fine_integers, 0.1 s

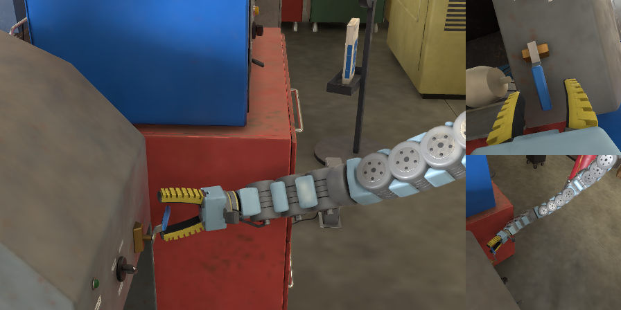R 842 -84 859, 95 32 0, 0 0 100, 71. Base. Camera 637 970 1533, 5 -89 -45, -100 -6 0
84231,-8395,85903,10371,14465,14483,7078,0,0,0

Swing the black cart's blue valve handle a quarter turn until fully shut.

82003,-8432,86024,10325,14477,14542,8535,6,3,0
